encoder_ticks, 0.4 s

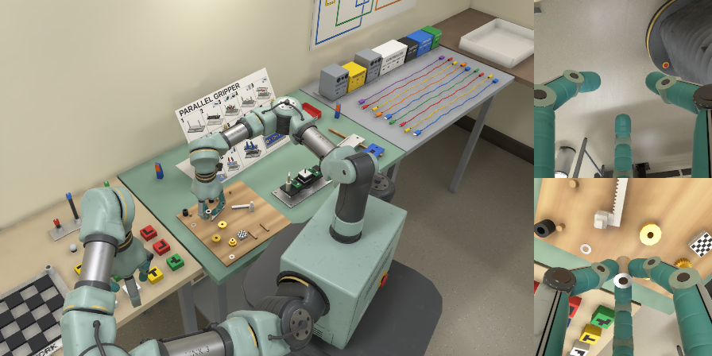R joints 96 26 -96 101 -118 103 58, 490 -89 86, 1 0 -100, -96 28 -1, 12, tips 0 -13 146, 13 7 146, -13 8 146. L joints 140 62 -108 116 -105 131 -83, 354 323 298, 0 0 -100, 0 -100 0, 50, tips 0 33 147, 29 -16 147, -29 -17 146. Torso joints 282. Base. Camera -174 647 1130, 39 -63 -67, -84 -55 3
3146,2344,956,3193,709,3224,2707,12,0,-13,146,13,7,146,-13,8,146,3640,2748,825,3368,853,3538,1108,50,0,33,147,29,-16,147,-29,-17,146,282,0,0,2048

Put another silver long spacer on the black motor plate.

3260,2561,955,3347,761,3297,2602,0,0,-6,143,3,1,141,-3,2,141,3640,2748,825,3368,853,3538,1108,51,0,33,147,29,-16,147,-29,-17,146,282,0,0,2048
